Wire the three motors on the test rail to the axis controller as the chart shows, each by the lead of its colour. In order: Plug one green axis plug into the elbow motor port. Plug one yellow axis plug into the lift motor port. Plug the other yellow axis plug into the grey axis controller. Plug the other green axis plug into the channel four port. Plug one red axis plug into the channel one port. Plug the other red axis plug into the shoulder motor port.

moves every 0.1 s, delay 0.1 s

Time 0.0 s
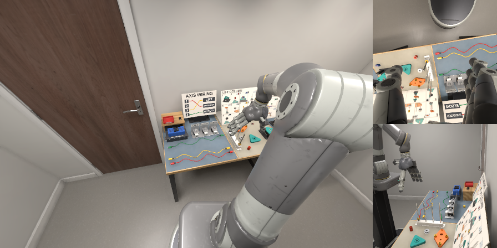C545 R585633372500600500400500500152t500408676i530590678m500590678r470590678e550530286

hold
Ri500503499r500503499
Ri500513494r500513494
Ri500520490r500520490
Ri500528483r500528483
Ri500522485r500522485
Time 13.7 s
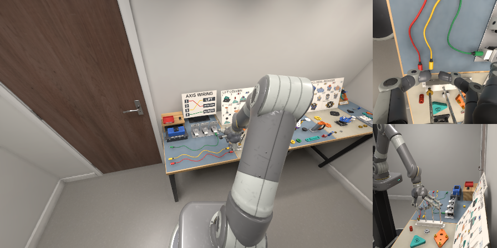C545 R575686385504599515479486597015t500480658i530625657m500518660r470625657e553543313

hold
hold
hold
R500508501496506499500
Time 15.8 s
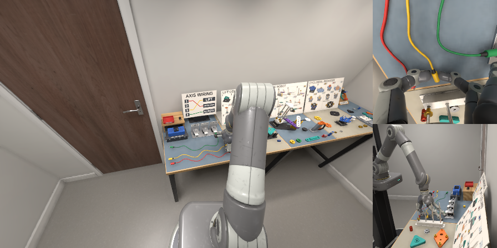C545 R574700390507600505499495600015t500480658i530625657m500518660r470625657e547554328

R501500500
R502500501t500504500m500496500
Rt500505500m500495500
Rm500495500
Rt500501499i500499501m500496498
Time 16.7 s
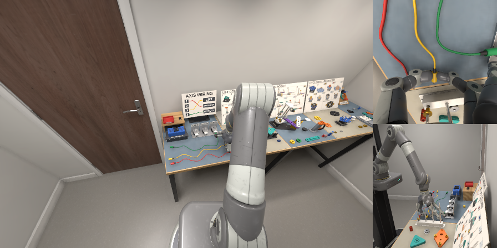C545 R574700391507600505499495600006t500484657i530619661m500513659r470619661e548555328

R500493500501500500500t500514492i500492506m500477486r500492506
R500485499503499500500i500492505r500492505
R500479499505496500500i500492505r500492505
R498479498506489501500i500492505r500492505
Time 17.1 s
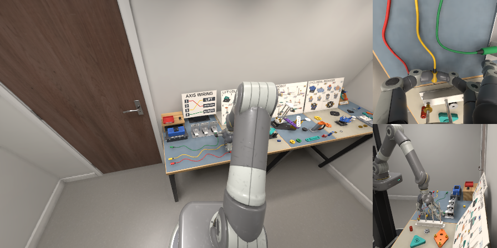C545 R574694390507599510496490599006t500484658i530608669m500513660r470608669e548550323

R497484497506482501500i500492505r500492505
R496491496505475502500i500492505r500492505
R494496495504471502500i500492504r500491504
R494498495504470502500
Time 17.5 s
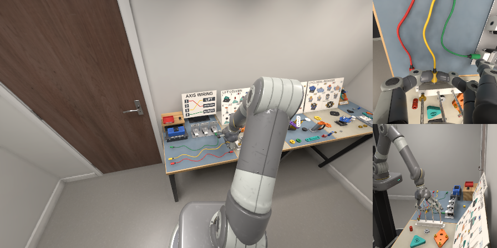C545 R572689389501598518467483593006t500484658i530600674m500513660r470600674e558545315

R491497496504470503500
R482494498504470504500i500498501r500499501
R472491499503470505500
R462487501502470505500e514501493
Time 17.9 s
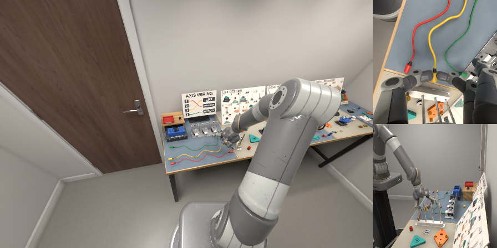C545 R565687388487597521429476566006t500484658i530596676m500513660r470595676e569545309

R456485503502470505500e509502497
R453488505502469506500e510506503
R453494507501469507500e513513511
R454505511501470507500
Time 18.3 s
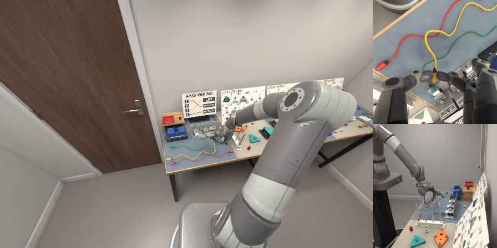C545 R543681389469594513408467520006t500484658i530595676m500513660r470595676e573547310

R454515514500471508500
R458521516499475508500
R467523515499480506500
R479522512499488504500
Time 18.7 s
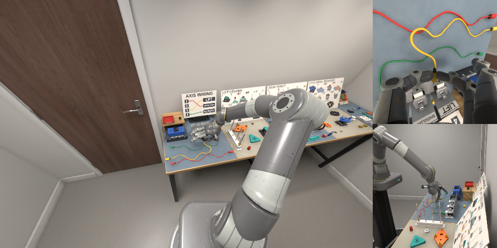C545 R524690395458591497411458484006t500484658i530595676m500513660r470595676e577563325

R489520511500495502500
R495515510
R498509510
R499504508
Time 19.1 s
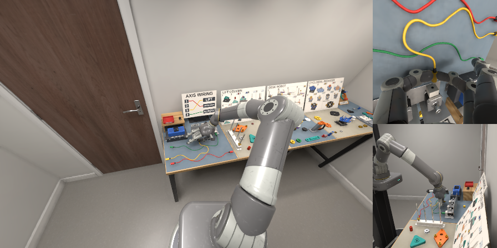C545 R521696400456590495412456480006t500484658i530595676m500513660r470595676e577571332

R499501504
R500499502
R500499501
hold
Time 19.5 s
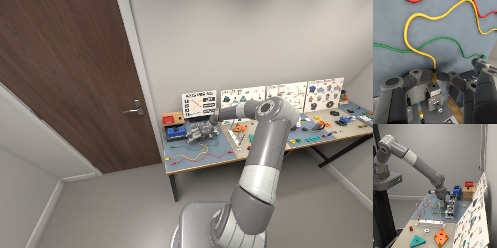C545 R521697401456590495412456480006t500484658i530595676m500513660r470595676e576572333

hold
hold
R500500502
R499500504499499500500
R498500505
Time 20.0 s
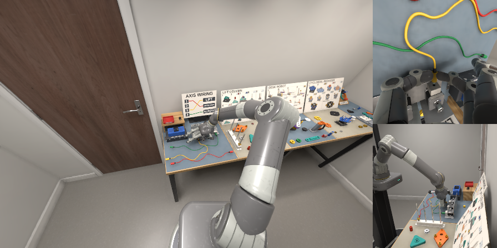C545 R521697402456590494412456480006t500484658i530595676m500513660r470595676e576572333

R498501505499499500500
R499500505
R499499506
R499499507
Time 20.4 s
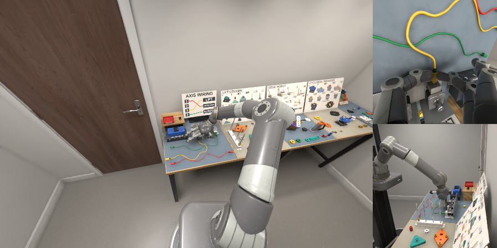C545 R520697404456590493413456479005t500484658i530595676m500513660r470595676e575574335

R499499508
R498499509
R498499511
R498499511
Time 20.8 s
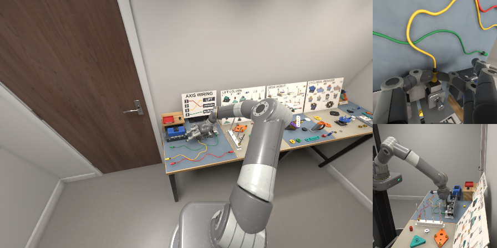C545 R520697406456590492413456480005t500484658i530595676m500513660r470595676e574576336

R499499508
hold
hold
R500499504t500509495m500486492
R500500500500500500500t500501499m500497499
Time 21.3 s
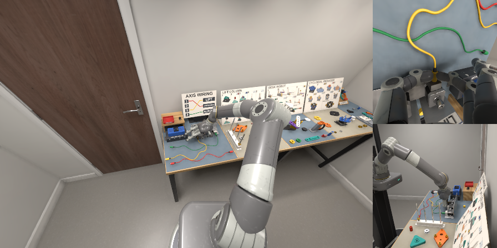C545 R520697406456590493413456480005t500484658i530595676m500513660r470595676e574576336

Rt500499500m500501500
Rt500497500m500503500
Rt500496500m500504500
R500500500t500496500
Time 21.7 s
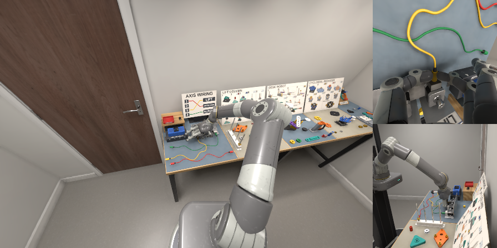C545 R520697406456590492413456480009t500483658i530595676m500515660r470595676e574576336

R500498499
R500494499500500499500m500501500
R499489496501498497500i500510495m500501500r500510495
R496485492502495495500i500517491r500517491
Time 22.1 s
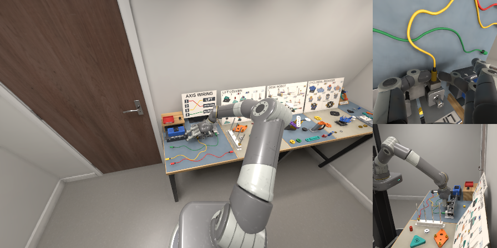C545 R520694405458590492412457478015t500480657i530597676m500517660r470597676e573573335

R488484485502489493500i500522486r500517490
R479486479503482492500r500515490
R470491473503475494500i500513490r500512491
R463494470503470495500i500508493r500511491
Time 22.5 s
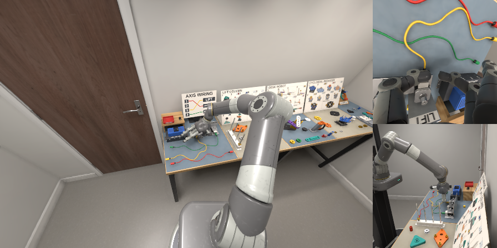C545 R513689398469594489415467458015t500479657i530617663m500518660r470615665e565564332

R460496469503467496500i500505495
R460497469503467497500i500503498
R460497468504468498500r500502498
R460496468505468498500
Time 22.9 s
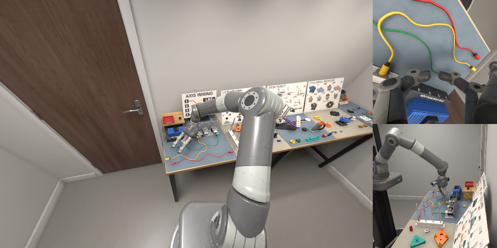C545 R494687382483597482450475417015t500479657i530625657m500518660r470624658e554560332

R460496469504468498500
R460497469504468499500
R462498470504469500500
R465498473504472501500
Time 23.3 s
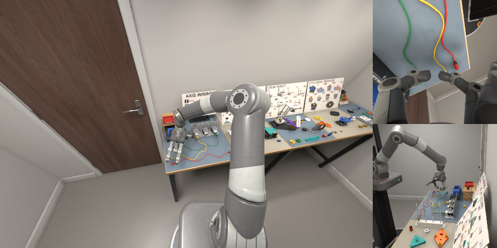C545 R477686368493598483497482402015t500479657i530625657m500518660r470625657e543558331

R471499479503478501500
R479501484502485501500
R488502491501492501500
R495502497500497500500
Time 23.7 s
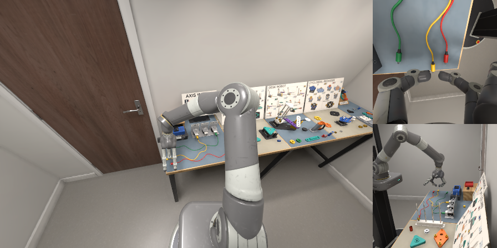C545 R467686360496599485521486403015t500479657i530625657m500518660r470625657e538558331

hold
hold
hold
R501508500502500501500
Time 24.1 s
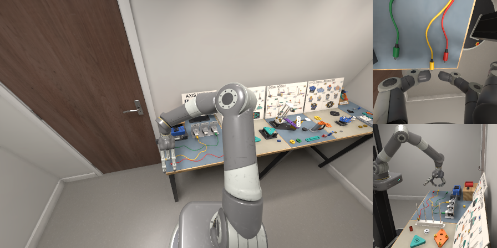C545 R467686360497599485522486404015t500479657i530625657m500518660r470625657e537558332

R501517501504500501500
R502523501504500501500
R502524501503499501500
R501519501502499501500
